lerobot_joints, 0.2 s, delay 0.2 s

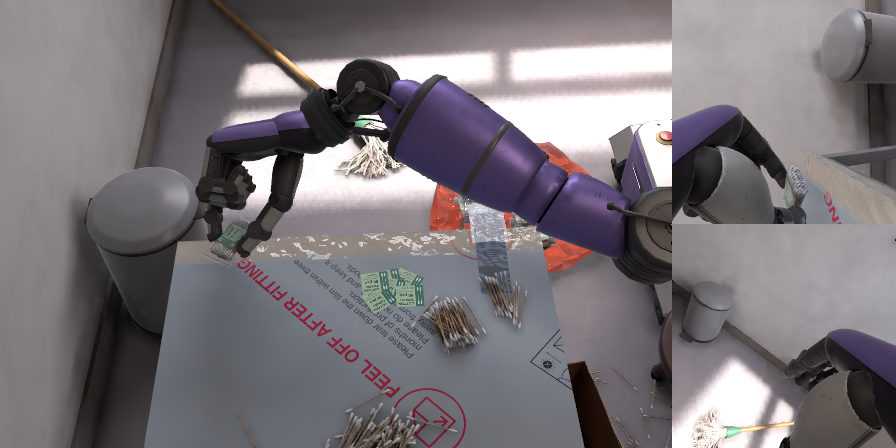R joints 126 59 -64 119 79 -98 56, 759 -380 846, 0 0 -100, 100 0 0, 168, tips 26 -19 216, 37 182 218, 7 183 219, -22 184 213, -49 181 180. L joints 103 29 -62 69 27 -64 -10, 1213 441 663, 40 63 -67, -85 53 -1, 16, tips 26 -51 217, 27 -110 219, 11 -77 123, -18 -71 109, -38 -69 99. Torso joints 37. Camera 966 1268 1665, 6 -64 -77, -100 0 -7
{"right_j1.pos": 125.6, "right_j2.pos": 59.1, "right_j3.pos": -63.9, "right_j4.pos": 119.3, "right_j5.pos": 78.9, "right_j6.pos": -98.4, "right_j7.pos": 56.2, "right_grip.pos": 100, "right_thumb_x.pos": 26.3, "right_thumb_y.pos": -18.6, "right_thumb_z.pos": 216.2, "right_index_x.pos": 36.8, "right_index_y.pos": 182.4, "right_index_z.pos": 218.3, "right_middle_x.pos": 7.0, "right_middle_y.pos": 183.2, "right_middle_z.pos": 219.3, "right_ring_x.pos": -21.9, "right_ring_y.pos": 183.9, "right_ring_z.pos": 212.8, "right_little_x.pos": -49.1, "right_little_y.pos": 180.8, "right_little_z.pos": 180.0, "left_j1.pos": 102.7, "left_j2.pos": 29.2, "left_j3.pos": -62.0, "left_j4.pos": 68.5, "left_j5.pos": 27.4, "left_j6.pos": -64.2, "left_j7.pos": -10.0, "left_grip.pos": 10, "left_thumb_x.pos": 25.9, "left_thumb_y.pos": -50.6, "left_thumb_z.pos": 217.2, "left_index_x.pos": 26.9, "left_index_y.pos": -109.5, "left_index_z.pos": 219.2, "left_middle_x.pos": 11.4, "left_middle_y.pos": -76.6, "left_middle_z.pos": 122.7, "left_ring_x.pos": -17.6, "left_ring_y.pos": -70.7, "left_ring_z.pos": 109.2, "left_little_x.pos": -37.7, "left_little_y.pos": -69.2, "left_little_z.pos": 98.7, "t1.pos": 36.9}

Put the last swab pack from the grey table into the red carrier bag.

{"right_j1.pos": 125.6, "right_j2.pos": 59.1, "right_j3.pos": -63.9, "right_j4.pos": 119.3, "right_j5.pos": 78.8, "right_j6.pos": -98.4, "right_j7.pos": 56.2, "right_grip.pos": 100, "right_thumb_x.pos": 26.1, "right_thumb_y.pos": -18.5, "right_thumb_z.pos": 216.2, "right_index_x.pos": 36.9, "right_index_y.pos": 182.3, "right_index_z.pos": 218.3, "right_middle_x.pos": 6.9, "right_middle_y.pos": 183.1, "right_middle_z.pos": 219.3, "right_ring_x.pos": -22.0, "right_ring_y.pos": 183.8, "right_ring_z.pos": 212.8, "right_little_x.pos": -49.1, "right_little_y.pos": 180.7, "right_little_z.pos": 180.1, "left_j1.pos": 104.2, "left_j2.pos": 30.0, "left_j3.pos": -62.5, "left_j4.pos": 70.6, "left_j5.pos": 28.9, "left_j6.pos": -66.8, "left_j7.pos": -9.8, "left_grip.pos": 9, "left_thumb_x.pos": 26.2, "left_thumb_y.pos": -52.1, "left_thumb_z.pos": 216.9, "left_index_x.pos": 26.6, "left_index_y.pos": -109.2, "left_index_z.pos": 219.0, "left_middle_x.pos": 11.3, "left_middle_y.pos": -76.3, "left_middle_z.pos": 122.3, "left_ring_x.pos": -17.9, "left_ring_y.pos": -71.0, "left_ring_z.pos": 109.1, "left_little_x.pos": -37.1, "left_little_y.pos": -69.1, "left_little_z.pos": 98.4, "t1.pos": 36.7}
